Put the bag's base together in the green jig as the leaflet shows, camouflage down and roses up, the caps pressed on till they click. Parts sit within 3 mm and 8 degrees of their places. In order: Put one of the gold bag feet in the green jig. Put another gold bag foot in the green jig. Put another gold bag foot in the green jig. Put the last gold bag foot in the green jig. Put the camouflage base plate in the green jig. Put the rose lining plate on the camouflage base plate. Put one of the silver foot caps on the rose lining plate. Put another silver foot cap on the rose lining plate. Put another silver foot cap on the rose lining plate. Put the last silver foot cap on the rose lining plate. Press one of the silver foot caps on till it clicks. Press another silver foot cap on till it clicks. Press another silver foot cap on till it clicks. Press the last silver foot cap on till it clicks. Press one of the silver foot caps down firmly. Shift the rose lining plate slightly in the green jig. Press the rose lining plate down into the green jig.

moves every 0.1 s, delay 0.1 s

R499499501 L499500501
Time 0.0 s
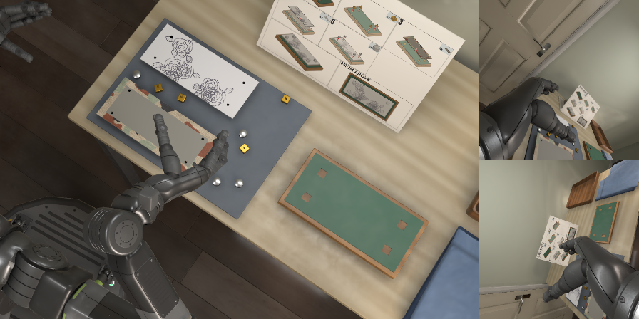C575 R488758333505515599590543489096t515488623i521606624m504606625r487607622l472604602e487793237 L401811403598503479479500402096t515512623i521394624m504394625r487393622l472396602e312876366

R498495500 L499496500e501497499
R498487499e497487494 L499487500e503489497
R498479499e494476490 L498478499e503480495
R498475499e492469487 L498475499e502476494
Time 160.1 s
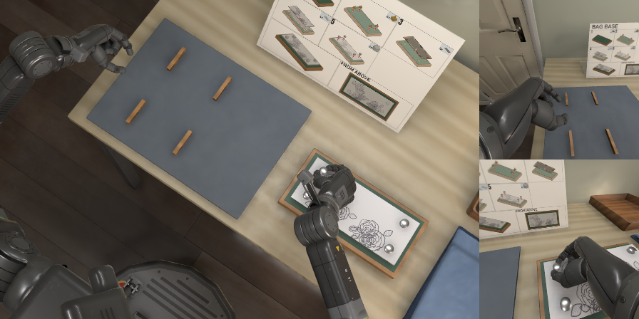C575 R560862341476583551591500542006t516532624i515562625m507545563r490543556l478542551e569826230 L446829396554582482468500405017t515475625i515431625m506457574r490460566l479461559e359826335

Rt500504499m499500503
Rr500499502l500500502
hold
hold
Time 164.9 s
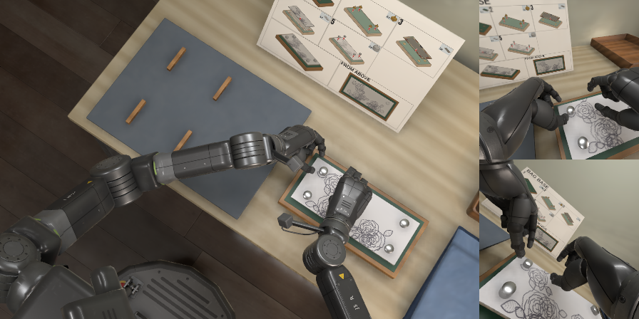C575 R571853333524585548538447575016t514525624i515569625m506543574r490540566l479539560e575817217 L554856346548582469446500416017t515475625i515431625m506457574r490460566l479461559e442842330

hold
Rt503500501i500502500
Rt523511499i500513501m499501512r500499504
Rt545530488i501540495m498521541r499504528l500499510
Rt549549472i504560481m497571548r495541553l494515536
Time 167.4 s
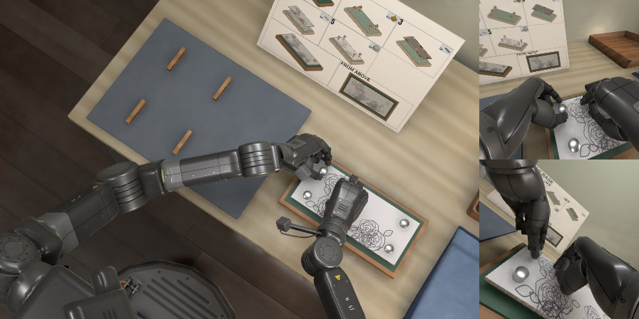C575 R571863333523585548538447576000t521544580i517548625m506544574r490540567l478539560e573822217 L559861343548582469446500416011t515471625i515434625m506457574r490460566l479461559e445842326

R499506500 Lt499500500i500505500
Ri500499500 Li500505500
Lt499496499i500503499
Lt500487496i502510496m500500498r500500499l500500499
Ri500498499 Lt501478493i503517494m500500497r500500497l500500497
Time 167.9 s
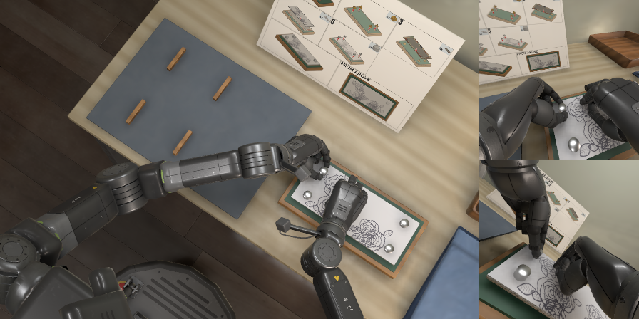C575 R571863333524584548537446575000t521544580i517549625m506544574r490540567l478539560e573823217 L558862343548582469446500416008t516470625i515438626m506457574r490460566l479461559e445843326

Lt501476491i503520492
Ri500499500 Lt501477492m500500497r500500497
Ri500499500 Lt501478492m500500497r500500497l501499498
Lm500500497l501499498
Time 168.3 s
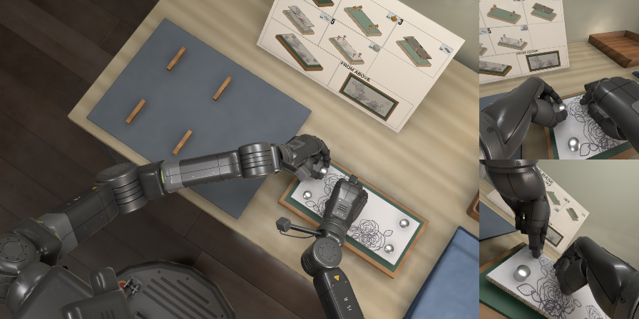C575 R571863334524584548537446575000t521544580i517548624m506544574r490540567l478539560e573823217 L558862342548582469446500416005t516468624i515439625m506456570r490460562l479461556e445843326

Lm500500497r500500497l501499498
L500498500m500500497r500500497l500500498
L500497500
L500495500t501480493i503518493m500500497r500499497l500500498
Lt501486496i502512496m500500497l500499498
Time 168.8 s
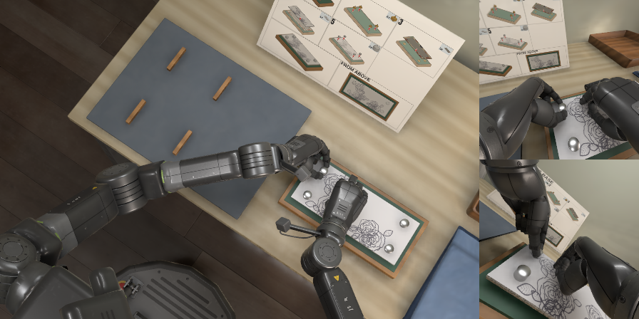C575 R571863333524584549537446575000t521544580i517549625m506544574r490540567l478539560e573823217 L558862342548582469446500416005t516468624i515439625m506456566r491460559l479460553e446843326

L499494500
L499493500t502483495i502515495m500499498r499499499
Lt503481494i503517494l500499499
Ri500498499 Lt503483494r499498499
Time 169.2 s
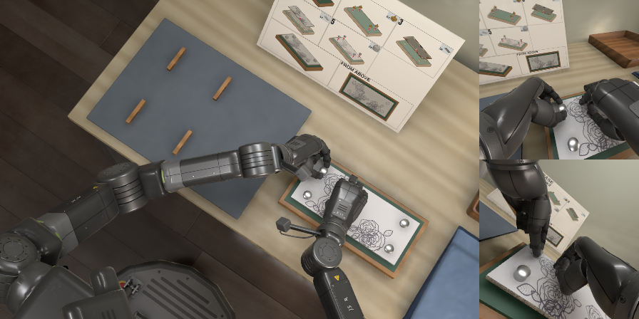C575 R571863334524584549537446575000t521544580i517548625m506544574r490540567l478539560e573823217 L559860342548582469446500416005t515467624i515439625m506456563r490459557l479459551e446842326

L499501501t501490496i502510496
Lt500495499i501505499
Ri501496499 Lt499496499i500504499
Ri501495498 Lt499502500i499499500m500501503r500501503l500500502
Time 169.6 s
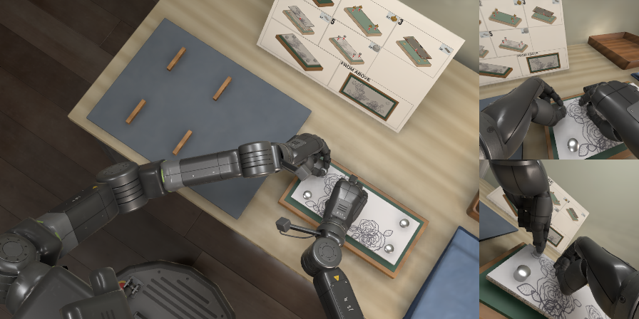C575 R571863334524584549537446575000t521544580i517549625m506544574r490540567l478539560e573823217 L559860342548582469446500416000t516462623i517443624m506455563r490457556l478458551e446842326

Ri501496499 Lt499510501i499492501m500500506r500501504l501503504
Lt499513501i499488501m500501510r500502508l501502506
Ri501496498 Lt499513501r500501505l500501504
Ri500496499 Ll500500502
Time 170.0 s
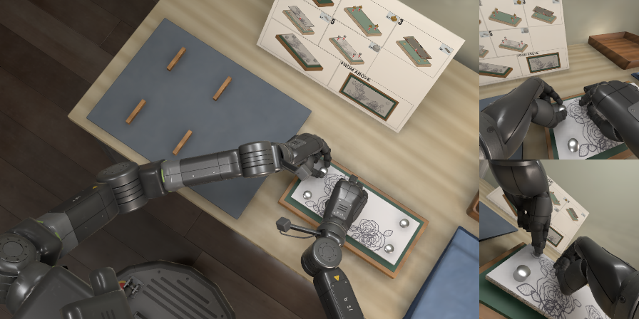C575 R571863334524584549537446575000t521544580i517548625m506544574r490540567l478539560e573823217 L558860342548582469446500416008t516469624i516436625m507456568r490459560l479460554e446842326

Lt500502500m500500502r500500502l500500502
Ri500498500 Lr500500502
Ri500496499 L499500500m500500501r500500502
L499502500r500500502l500500501
